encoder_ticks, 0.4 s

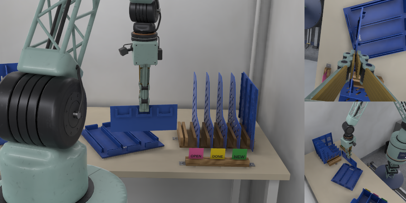R joints 72 36 115 -1 29 -111, 242 -657 174, -1 -2 -100, 64 -77 1, 2. Torso joints 219. Base. Camera -585 537 693, 52 -79 -33, -83 -56 3
2865,2453,3354,2034,2375,788,2,219,0,0,2048

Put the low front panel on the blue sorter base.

2843,2459,3399,2048,2333,562,0,219,0,0,2048
